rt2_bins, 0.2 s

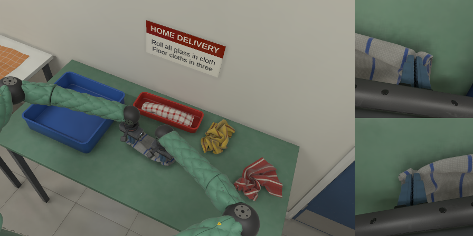R 776 -154 903, 0 -1 -100, 6 100 -1, 2. L 789 35 903, 0 0 -100, 5 100 0, 3. Camera 115 -472 2140, 58 24 -78, 47 -88 8

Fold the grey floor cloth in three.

0 127 128 125 128 128 128 248 128 128 125 128 128 128 247
